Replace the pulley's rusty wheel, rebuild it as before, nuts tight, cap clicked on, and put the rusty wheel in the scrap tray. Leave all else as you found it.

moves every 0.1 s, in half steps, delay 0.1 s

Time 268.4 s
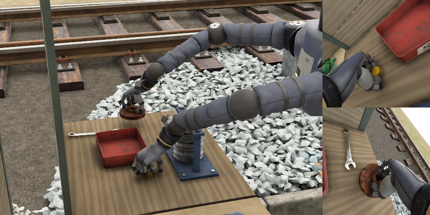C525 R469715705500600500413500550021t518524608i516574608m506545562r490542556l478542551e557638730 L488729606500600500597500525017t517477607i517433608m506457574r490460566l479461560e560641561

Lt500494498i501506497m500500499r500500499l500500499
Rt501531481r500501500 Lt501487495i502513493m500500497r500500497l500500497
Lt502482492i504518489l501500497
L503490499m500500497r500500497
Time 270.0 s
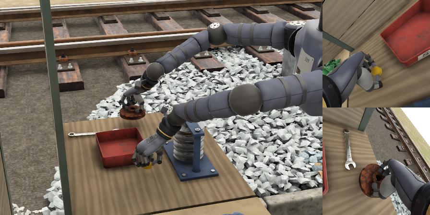C525 R469715705500600500413500550021t517524608i516574608m506545562r490543556l478542551e557638730 L488721606500600500597500526014t517474607i517435609m506456563r490459557l478459552e560636558

hold
hold
hold
L516470509
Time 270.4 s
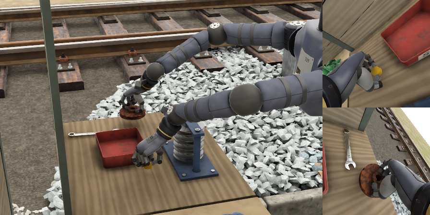C525 R469715705500600500413500550021t517524608i516574608m506545562r490543556l478542551e557638730 L488720605500600500597500526014t517474607i517435609m506455563r490458556l478458551e561636558

Rt500531481i507466478 L529438518e502456486
L538418524e505440487
L542412525e507440488
L543410528e508442490
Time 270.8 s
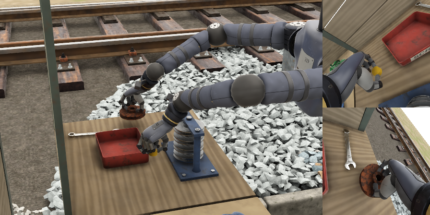C525 R469715705500600500413500550020t514525607i518575608m506545562r490543556l478542551e557639730 L494707610500600500597500526014t517474607i517435609m506455563r490458556l478458551e561628556

L544408531
L555420535
L563430541
Rt506529482 L573448549e503458519
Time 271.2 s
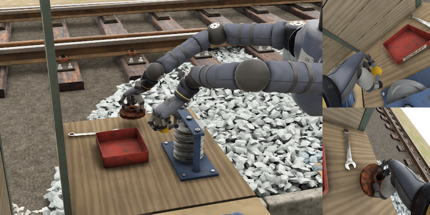C525 R469715705500600500413500550020t513525607i518575608m506545562r490543556l478542551e557638730 L504689617500600500597500526014t517474607i517435609m506455563r490458556l478458551e563616554

L580464554
L580480554
L571492548
L546498529
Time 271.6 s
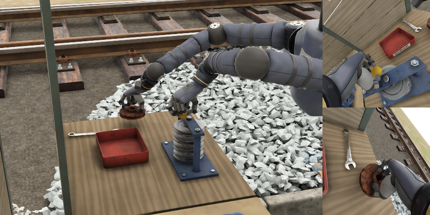C525 R469715705500600500413500550020t515525607i518575608m506545562r490543556l478542551e557638730 L520682629500600500597500526014t517474607i517435609m506455563r490458556l478458551e563609559

L523498513
hold
hold
hold
L504506500
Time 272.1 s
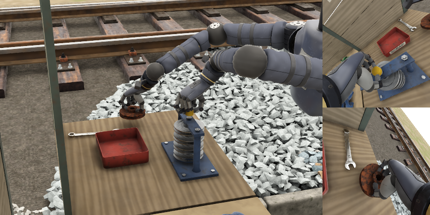C525 R469715705500600500413500550020t515525607i518575608m506545562r490543556l478542551e557638730 L524682632500600500597500526014t517474607i517435609m506455563r490458556l478458551e562609562

L504510500
L504512500
L504512500
L503512499
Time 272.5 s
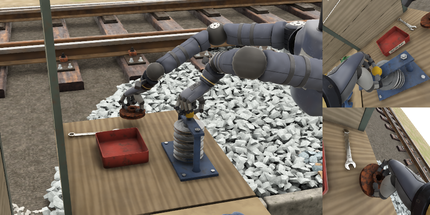C525 R469715705500600500413500550020t515525607i518575608m506545562r490543556l478542551e557638730 L525684632500600500597500526014t517474607i517435609m506455563r490458556l478458551e562610562

L503512499
L504512500e499500504
hold
L504500500
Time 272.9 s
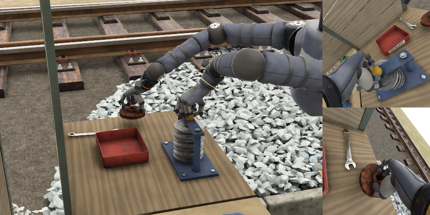C525 R469715705500600500413500550020t515525607i518575608m506545562r490543556l478542551e557638730 L524687632500600500597500526014t517474607i517435609m506455563r490458556l478458551e561611563

hold
hold
Rt505530482i506465478
L504500500t501478489i506524484r500499500
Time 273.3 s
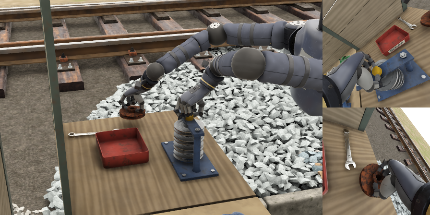C525 R469715705500600500413500550020t515525607i518575608m506545562r490543556l478542551e557638730 L524687632500600500597500526014t517474607i517435609m506455563r490458556l478458551e561611563

L504506500t503469482i508531476
L504514500t503468481i508531475
L504520500t503467480i508532474
L503526499
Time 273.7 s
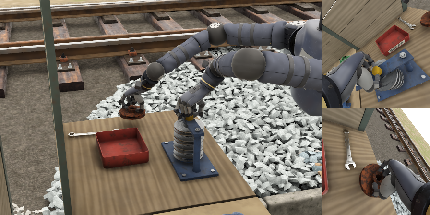C525 R469715705500600500413500550020t516525607i517575608m506545562r490543556l478542551e557638730 L525687632500600500597500526014t517473606i517434608m506455563r490457556l478458551e561611563

L501530498t503469482
L501534498t505470483i508535478
L499534497
hold
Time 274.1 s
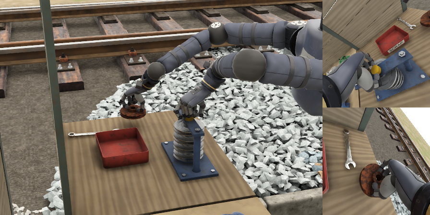C525 R470714705500600500413500550020t516525607i517575608m506545562r490543556l478542551e557638730 L525688632498600500597501526013t517471604i517430606m506455563r490457556l478458551e561612563

L499524497
L499512497
L499502497
L499494497
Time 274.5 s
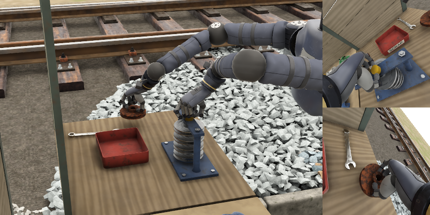C525 R469715705500600500413500550020t516525607i517575608m506545562r490543556l478542551e557638730 L525688632499600500597501525013t517470604i517430606m506455563r490457556l478458551e561612563

L499490497
L497490497
Lt504471481i509536476
hold
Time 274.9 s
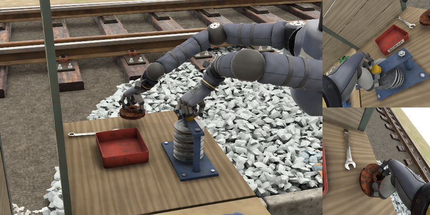C525 R469715705500600500413500550020t516525607i517575608m506545562r490543556l478542551e557638730 L525688632501600500597499525012t518470606i517430608m506455563r490457556l478458551e561612563

hold
R503488477502492501500 Lt501484492i504521491
R503482454502484501500 Lt500500499i500501500
R502478436499476502500 L499492497t500501500i500498500
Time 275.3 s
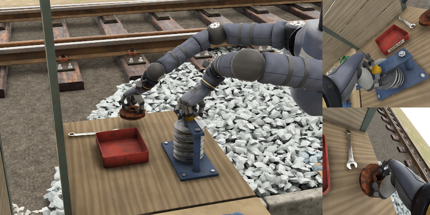C525 R469714702500600500411500546020t516525607i516575608m506545562r490543556l478542551e557638730 L525687632501600499597500525012t518471607i517432608m506455563r490457556l478458551e561612563

R501476434499474502500 L501488498t499502499i499496499
R502476432500472500500e490488481 L501468498t499503500i499495499e507478499
R502476430500472500500e489486478 L505450493t499508500i499492500m500501503r500501502l500501501e513466490
R502476430500474500500e489490478 L516444472t498516508i499489510m500501507r500502504l500502504e520464467
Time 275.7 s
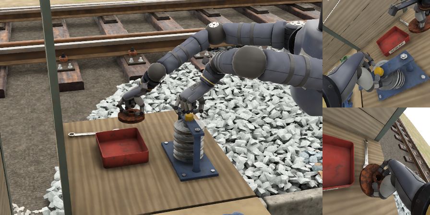C525 R469711688500600500404500528020t516525607i516575608m506545562r490543556l478542551e555637727 L525683632500600500597500526018t517474607i516427608m506455563r490457556l478458551e562609563

R503478428500474500500e492490477 L528446447t498515509i499490509m500502507r500501503l500501503
R502480430499472502500e490492477 L539460425m500501507r500501506l501501506
R502482430499472502500 L543474414t498504502
R502484432500474500500 L545482408t499501500m500500503r500501505l501501504
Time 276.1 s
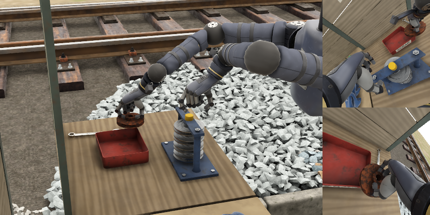C525 R469708671500600500400500505020t516525607i516575608m506545562r490543556l478542551e553635720 L532672617500600500597500526039t515490616i515416617m506457572r490459563l479461558e571602546

R502486430500474500500 L545482410t501500500r500500502
R502488430499472502500 L545482410t501500500r500500502e566496410
R502488430499472502500 L545480410e576496414
R502490436499474502500 L544482417
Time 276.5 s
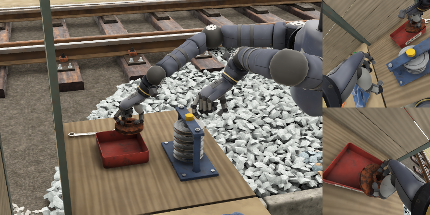C525 R469707657500600500401500486020t516525607i516575608m506545562r490543556l478542551e551636715 L540669600500600500597500526039t515490615i515416617m506457574r490460566l479461559e581602531

R503490443500478500500 L538486427
R502492462500486500500 L525490454
R502492484499494502500 L512494481
hold
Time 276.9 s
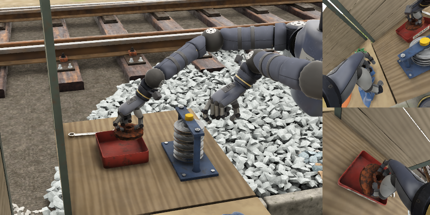C525 R470707646500600500404500473020t516525607i516575608m506545562r490543556l478542551e550638707 L547667586500600500597500526039t515490615i515416617m506457574r490460566l479461559e596604517

R500492504
hold
L503500497
hold
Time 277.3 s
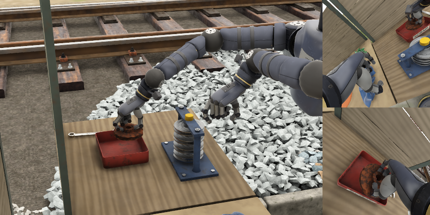C525 R469707647500600500404500473020t516525607i516575608m506545562r490543556l478542551e550638708 L547666587500600500597500526039t515490615i515416617m506457574r490460566l479461559e596604517

hold
B503500500
B511500500
B516500500
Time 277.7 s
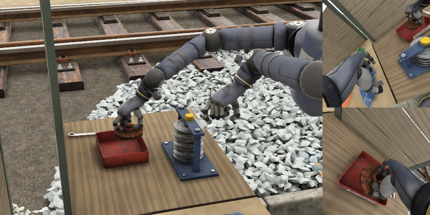C525 R469707647500600500404500473020t516525607i516575608m506545562r490543556l478542551e549638708 L547666586500600500597500526039t515490615i515416617m506457574r490460566l479461559e596604516

B512500500
L498500499
hold
hold
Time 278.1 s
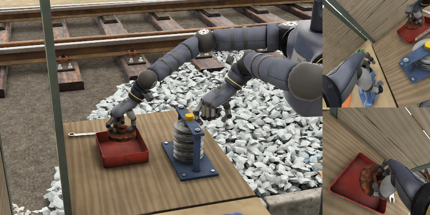C525 R463708646500600500404500473020t516525607i516575608m506545562r490543556l478542551e545638707 L540667586501600500597499526039t515490615i515416617m506457574r490460566l479461559e591604516

hold
hold
hold
hold
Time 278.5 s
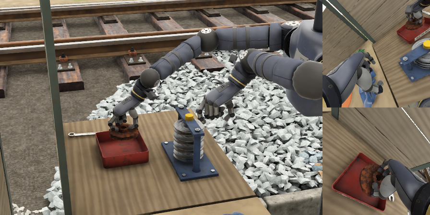C525 R464707646500600500404500473020t516525607i516575608m506545562r490543556l478542551e545638707 L542666586500600500597500526039t515490615i515416617m506457574r490460566l479461559e592604516

hold
hold
hold
R500494500
